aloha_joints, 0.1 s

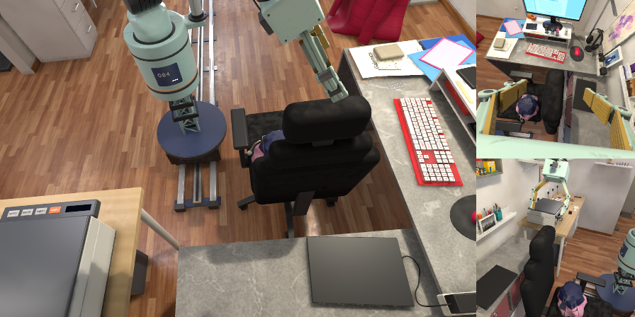R joints -21 29 85 -146 -55 103, 807 458 1306, 8 52 -85, 99 -16 0, 150. Torso joints 162. Base. Camera 1251 183 1748, -52 4 -85, 22 97 -8
[-0.362, 0.498, 1.480, -2.550, -0.953, 1.792, 0.85, 0.162, 0.000, 0.000, 0.000]

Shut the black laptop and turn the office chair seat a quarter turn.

done
